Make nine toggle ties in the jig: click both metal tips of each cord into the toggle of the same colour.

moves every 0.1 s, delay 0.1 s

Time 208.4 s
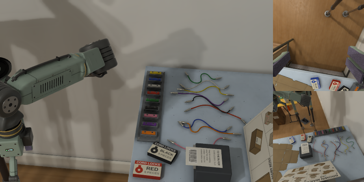C540 R424700413500600500489500599120e471661486

hold
R501500500
R503502498498498500500
R508505496496494501500
R514507493493491501500e501505518
R521509491490488501500e500506526
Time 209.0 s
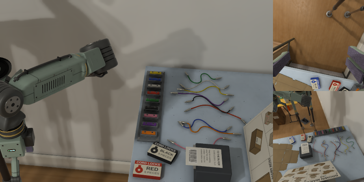C540 R425701412499600497485503599120e471662488

R527510490488484502500e499508532
R534511490485482502500e498512538
R540510490482480501500e495514544
R545508493481479500500e492515548
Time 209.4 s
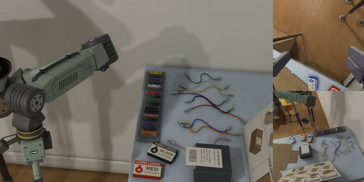C540 R437705407500598480464519591120e471666501

R549506497479479500500e487517551
R554502502477478499500e482518555
R555499508476478498500e477519555
R555495513476479497500e472518555
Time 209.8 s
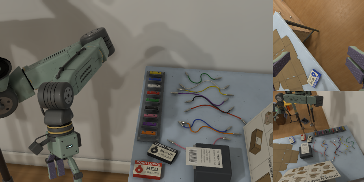C540 R457708406510588453438543566120e466673522

R552491519476481497500e468520552
R546488524477483496500e465519547
R540486527479485495500e463517544
R534485530480487494500e462518538
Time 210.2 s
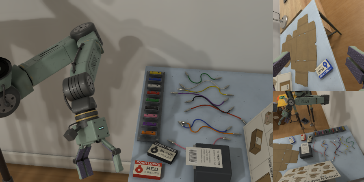C540 R480705413530566431427562528120e453681544

R527484530482489494500e463517533
R521485528484491494500e465515528
R515487525487493494500e469511521
R511488523489495495500e472510517
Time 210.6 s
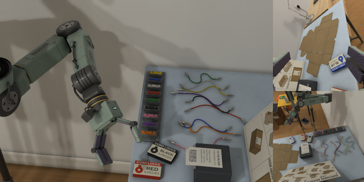C540 R492698426547543423430572497120e437688558

R507490518492496496500e479508512
R504493512495497497500e486506508
R501497506497499499500e492503504
R501499503
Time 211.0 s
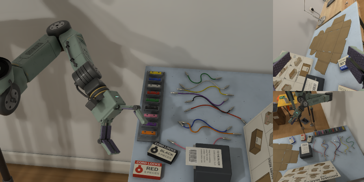C540 R495694434555529422436575483120e427691564

hold
hold
hold
R503499499503500494460e506513498
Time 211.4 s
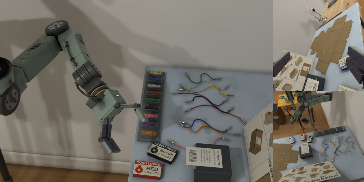C540 R495693435555528421436575482120e426691565

R507498498507499486460e513525495
R514497497513498476460e522540488
R521497498519496467460e525540483
R524497499523491463460e525522482
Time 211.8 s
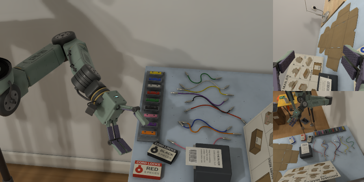C540 R500692434563524426458591494101e432701562

R524496500525487463460e526507481
R520495500521482469460e531504477
R516496502515478476460e535508470
R512497504509474481467e540522459
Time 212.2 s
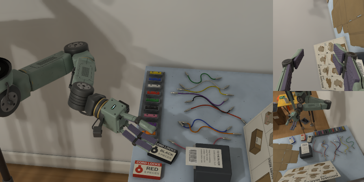C540 R509691434585509448503597522064e443707554

R509497506506470483500e544521450
R507499508504468485500
R505497509504467486500e538516441
R503498510504469489500e528527441
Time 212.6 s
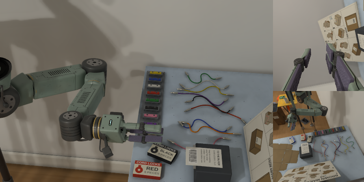C540 R513689437599489488515592536036e460714535

R502500510503471492500e518534444
R500502510501474496500e510534451
R499503511498478500500e501540453
R499505512493480504500e490555448
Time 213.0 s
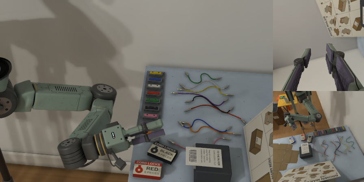C540 R514689441594480526507590543036e468727513

R499509513488482506500e480561441
R499513515484484507500e475554439
R499516516481485507500e472544439
R499516516480487507500e474531445
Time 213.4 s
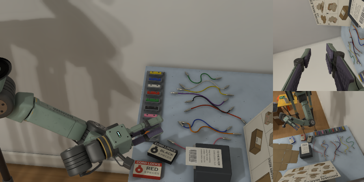C540 R513693448586497552489596524036e461750489

R498517516479489507500e476521450
R499518516479492508500e478515455
R501517515480495509500e481508460
R504517516479495510500e484502460
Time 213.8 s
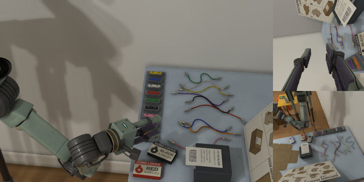C540 R513701455576525560475596492036e451760467

R506519517478495511500e485496457
R509521516479495512500e488490455
R510522517478494514500e492482454
R511522517478494515500e497474456
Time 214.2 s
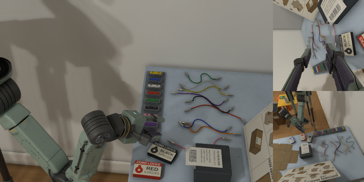C540 R516710462564556552461583460036e444759450

R511522516479494515500e501468461
R512522516481494515500e506464467
R513521516482495515500e511461474
R515522517482496516500e516458482
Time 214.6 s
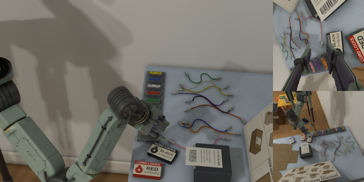C540 R520720469544582537449556435036e445747433

R516522517483496516500e520455490
R518522518484497516500e524455499
R519522518485498517500e527456508
R518520516487499516500e527459515
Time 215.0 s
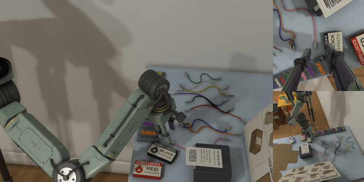C540 R527730477520597515443524422036e453728428

R516516514489499513500e524465518
R512511510492499509500e517476516
R508507507496500505500e511487512
R504502503498500502500e504494505
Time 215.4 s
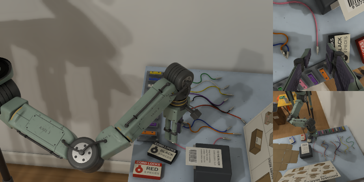C540 R533737482501600501441501419036e463713435

R501500501
hold
R500500500
R500502500501500499482
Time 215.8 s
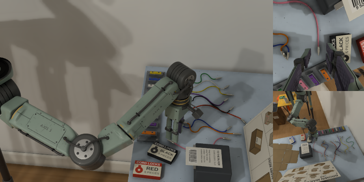C540 R534737482500600500441500419036e464711437

R501509500e498500496
R502518500500501500500e496497493
R502523500e495497492
R500523500e495498492
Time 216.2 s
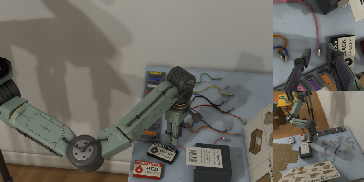C540 R534742482500600500441500420034e463711435

R500517500e495499493
R500509500e498497496
R500503500e499498498
R500503500500500500482e499501499
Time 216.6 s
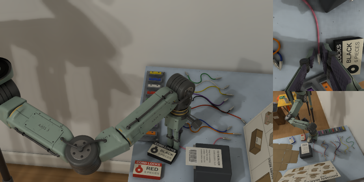C540 R534748482501600500441500420018e462710433

Re499501499
hold
hold
hold
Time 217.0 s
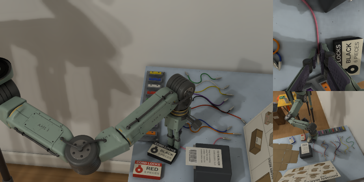C540 R534748482500600500441500419007e462710433

hold
hold
hold
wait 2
R500496501e500491498
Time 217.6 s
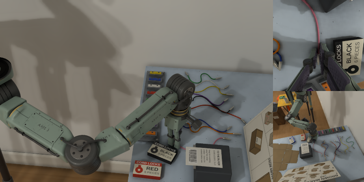C540 R534748482500600500441500419007e462710432

R500487500
R501471499500499497500
R501459498500497493500
R502448496498495486500e492477487
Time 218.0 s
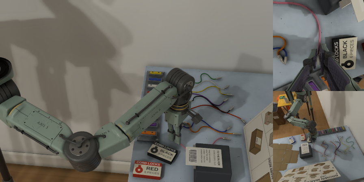C540 R534740482504600500442502419007e462705432

R504442493497493480500e487474481
R506442490494491472500e479478474
R505450490492489466500
R498468506489488461500
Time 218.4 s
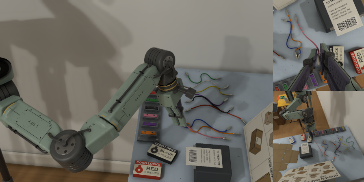C540 R536716478538592496455515412007e456695424

R489485526486489458500
R481496543484490458500
R475501551484491461500
R472508552485494464500
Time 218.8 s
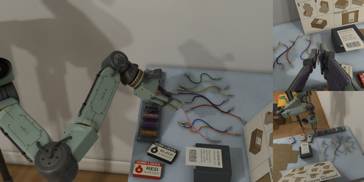C540 R531709491585552489479514403007e447698415

R471515549486496467500
R471526540488498472500
R473537531491499478500
R480543519496499488500
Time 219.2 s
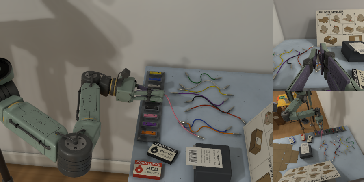C540 R518718510599507489489502401007e457701425

R488541509499500496500
R494531503
R498521501
R500510500
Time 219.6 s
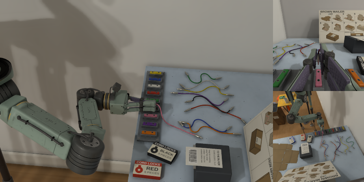C540 R513734514599499489489501401007e463710434

hold
hold
hold
hold
